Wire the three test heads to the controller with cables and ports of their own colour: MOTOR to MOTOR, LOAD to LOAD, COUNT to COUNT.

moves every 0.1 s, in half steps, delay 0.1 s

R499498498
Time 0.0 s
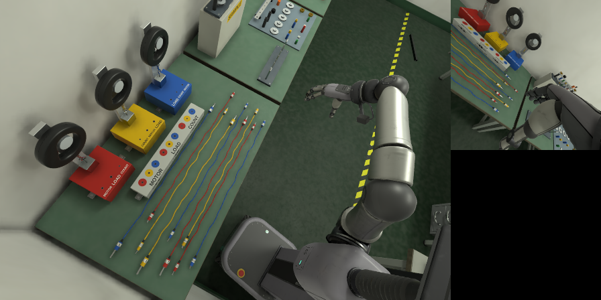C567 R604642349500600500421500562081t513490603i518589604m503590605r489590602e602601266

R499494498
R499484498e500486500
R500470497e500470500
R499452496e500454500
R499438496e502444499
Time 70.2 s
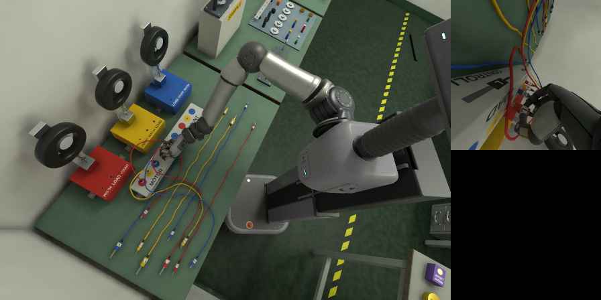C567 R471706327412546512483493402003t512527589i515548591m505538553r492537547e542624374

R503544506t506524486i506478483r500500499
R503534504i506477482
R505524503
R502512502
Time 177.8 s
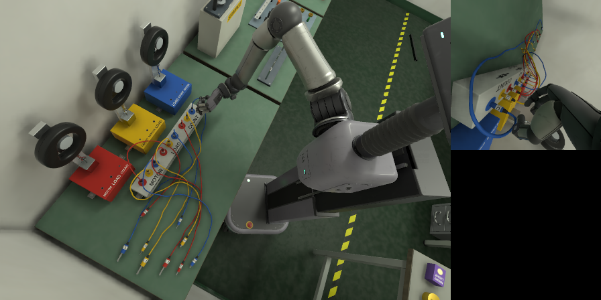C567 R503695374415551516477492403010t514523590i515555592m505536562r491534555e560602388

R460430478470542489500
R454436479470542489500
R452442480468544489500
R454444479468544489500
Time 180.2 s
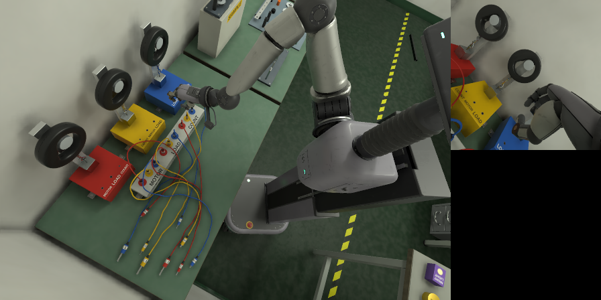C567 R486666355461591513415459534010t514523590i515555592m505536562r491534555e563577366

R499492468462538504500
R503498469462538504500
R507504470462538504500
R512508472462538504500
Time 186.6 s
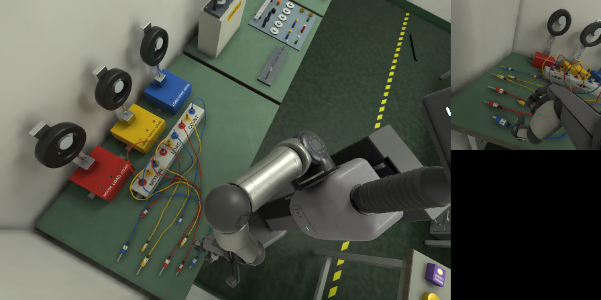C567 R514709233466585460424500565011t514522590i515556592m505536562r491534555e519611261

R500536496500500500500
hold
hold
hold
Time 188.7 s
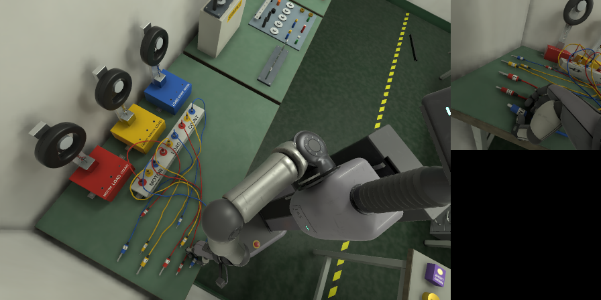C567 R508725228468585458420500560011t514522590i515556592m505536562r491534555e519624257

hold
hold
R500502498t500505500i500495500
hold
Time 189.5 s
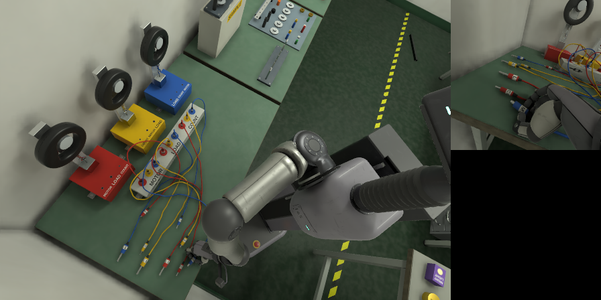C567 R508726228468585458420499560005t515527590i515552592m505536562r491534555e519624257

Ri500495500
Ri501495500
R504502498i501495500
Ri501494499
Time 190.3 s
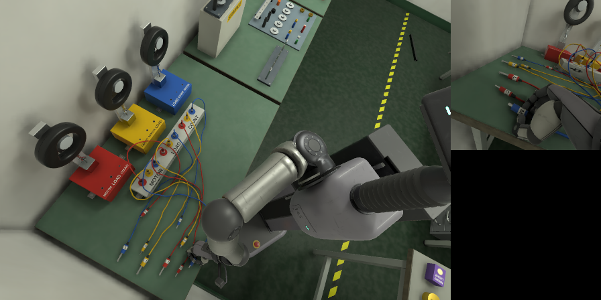C567 R507726228468585457420499559005t514524590i516546592m505536562r491534555e519624257

R504456500502498500500t501509497i502491495
R500426506510494500500i500492496m500500497r500500498
R498406516520490500500t501504498i499495497m500500497r500500498
R494392528532486500500t501503499i501496498r500500498
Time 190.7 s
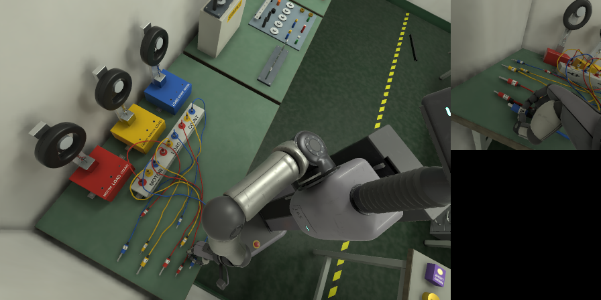C567 R507719229469586459419498558002t514526590i516545592m506536558r491534553e519620258

R487388544540482498500m500500497r500500498
R473398566546480499500r500500498
R459414588548480499500t500504498i500494497m500500498r500501498
R445434607546482499500t501505497i501493496m500501498r500501498
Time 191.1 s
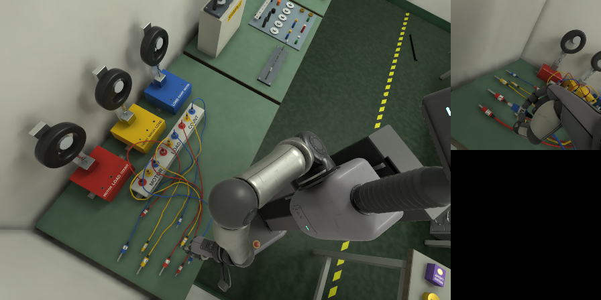C567 R505703236472593475414488549003t515526591i516545592m506537555r491534550e521602264

R437450619546484499500t501506497r500501498
R433458625546484497500t501507497i502492495r500501498
R433462627546484497500t501508496i500491494
R432464629546486499500m500500499
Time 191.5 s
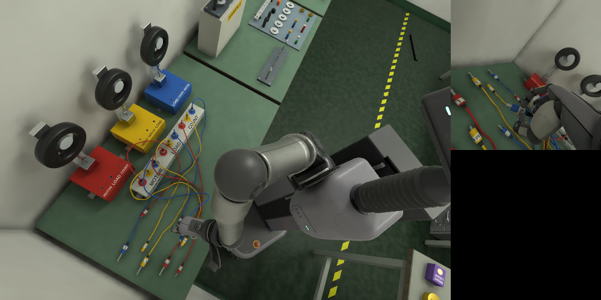C567 R495695255475597496409478536002t514526590i521545592m506538553r491536547e522590274

R432464629544486499500
R432466629544486499500
R432466629544484499500
R434466631546484499500
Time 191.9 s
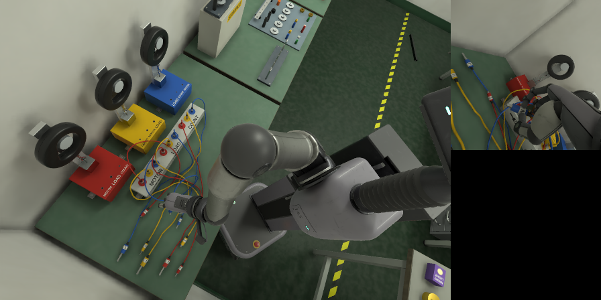C567 R484690276476596516407472523002t514526590i519545592m506537553r491536547e524584283

R438466633546484499500e508482536
R444466635544484499500t503508496i498491494
R450468637544484499500
R456470640542484498500
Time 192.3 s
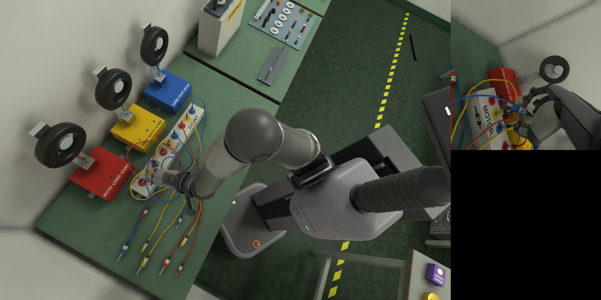C567 R474685297474590536405470507002t514526590i519545592m506537553r491536547e525580288

R464470642542484498500
R472472644540482498500
R480472646538482498500
R490476648536482496500e493504564
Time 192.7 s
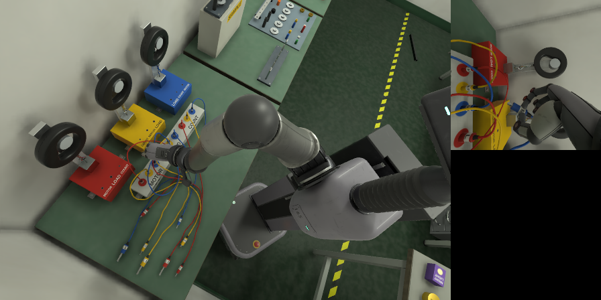C567 R468680320471580552405471492002t515526590i519545592m506537553r491536547e524580294

R500478650534482496500e495504572
R512480650532482496500e497506578
R522482648530482496500t503508496i499490494e501508580
R532486646526482496500
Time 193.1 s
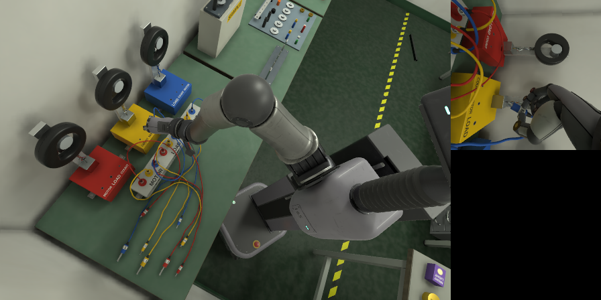C567 R468677343467570563406475478002t515526590i519545592m506537553r491536547e524580304

R542488645524482494500
R550490645522484494500i501491495
R556490643520484494500
R558492643520484494500t501507497i501493496
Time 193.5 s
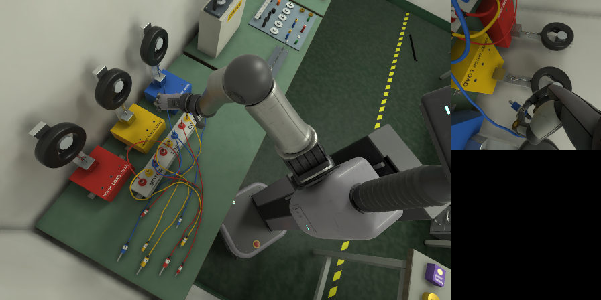C567 R473675366462563568408481466002t517526590i516545592m506537553r491536547e525582317

R560492643520482494500t500506498
R558492643520482494500t499503499i501496498
R554492639520484494500m500500501e509542574
R543494625522484494500
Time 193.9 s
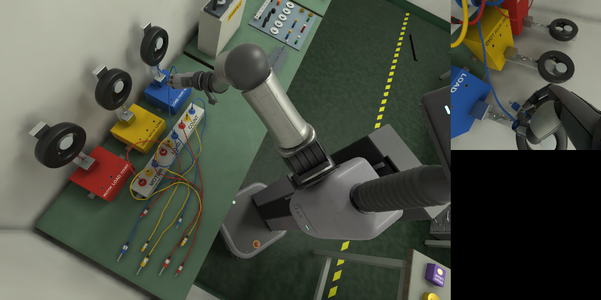C567 R482673389457557570411488456003t516526591i516545592m506537553r491536547e526586328

R527496604524484496500r500500501
R513498576522488496500
R505500550518492498500
R502498526512496500500
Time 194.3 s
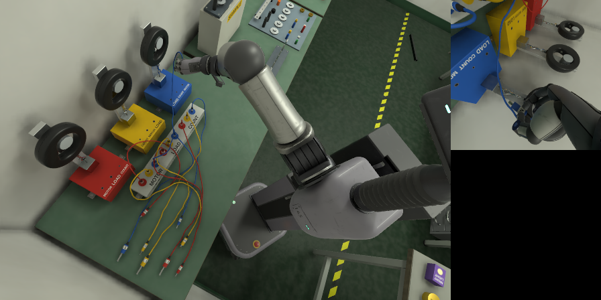C567 R486673405453550573415495448003t516526591i516545592m506537553r491536548e527593338

hold
R500498502
hold
hold
hold
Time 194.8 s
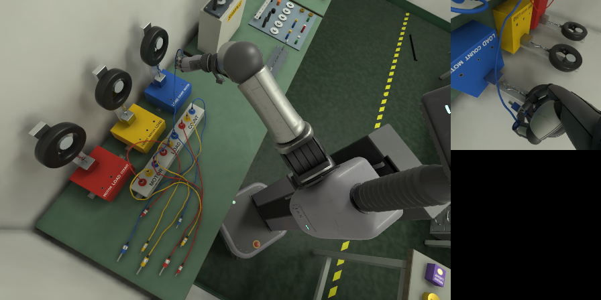C567 R486673408452547574415497447003t516526591i516545592m506537553r491536548e526595340

hold
hold
R500498496500498500500
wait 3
R500520498504500498500
R500544496506500498500
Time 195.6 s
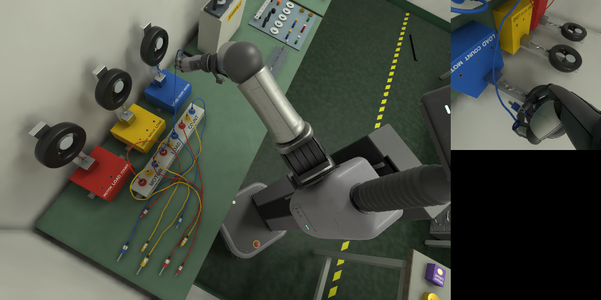C567 R486673407451547574416497446003t516526591i516545592m506537553r491536548e526595340

R500566496510500498500
R500578498512500498500
R500584498512500498500
R500586496512500496500
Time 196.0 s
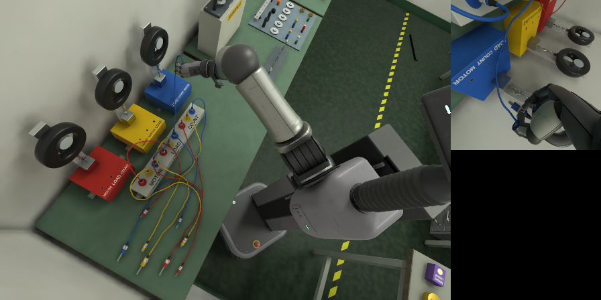C567 R485681407452544576416500446003t516526591i516545592m506537553r491536548e526600343

R500578496510500498500e512550536
R502568496508500498500e516546536
R502554498t499503499i501495497m500500501
R502540498
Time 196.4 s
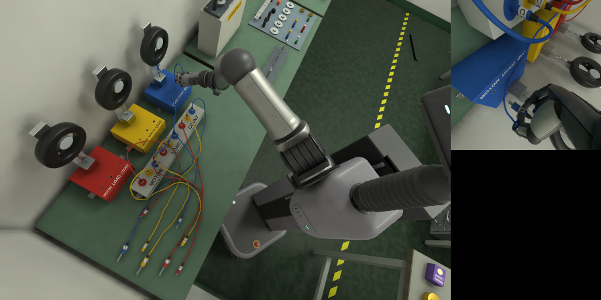C567 R485693407452540578416504446003t516526591i516545592m506537553r491536548e527609348

R500524498
R500512498
hold
hold
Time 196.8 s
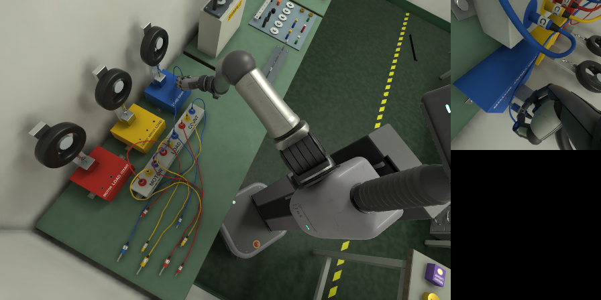C567 R485699407452539578416505446003t515526591i516545592m506537554r491536548e528612351

hold
hold
R500500498496500502500
R500504498490500502500
R500506498490500502500
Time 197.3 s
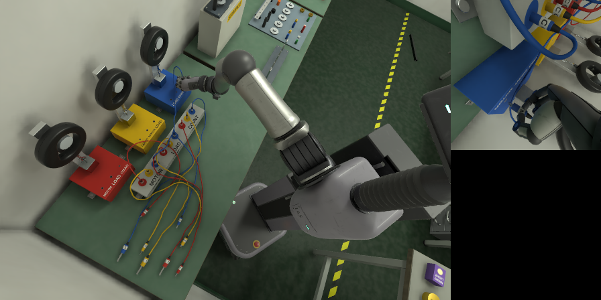C567 R485699407452540578416504446003t515526591i516545592m506537554r491536548e529613351

R500508498492500502500
R500508498
R502510498
R502512498
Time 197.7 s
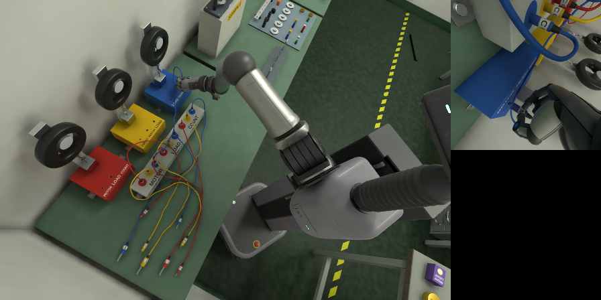C567 R485701407452543576416501446003t515526591i516545592m506537554r491536548e529614352

R502512498
R502510498t501504498
Rt501505497i501494496m500500499
Rt501506497i501493496r500500499
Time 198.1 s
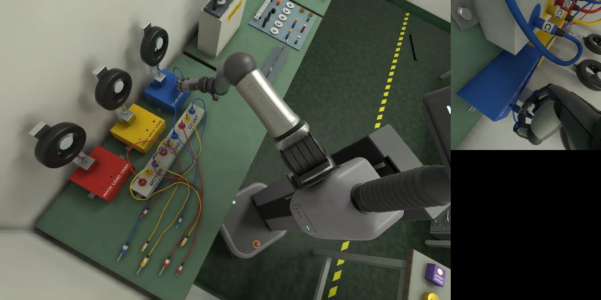C567 R485702407451543576416501446003t514526591i516545592m506537554r491536548e530615353

Rt501506497i501492495
Rt502507497i501491495m500500499
Rt502508497i502490495
R502506502t503510496i502488493
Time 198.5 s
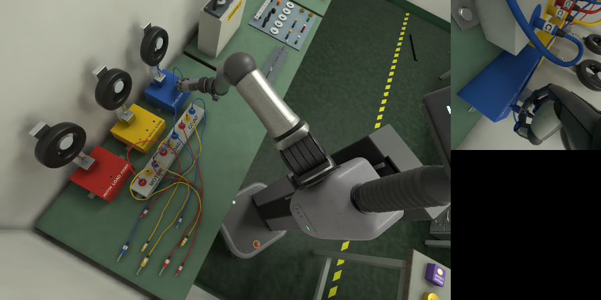C567 R485702407451543576416501446002t513526590i517546592m506537553r491536547e530615353

R504510504t504518491i503482486m500500501r500500501
R506514508t505523486i506478481
R508520508r501500500
R508524506t505524485i506477480m500500499r500500499
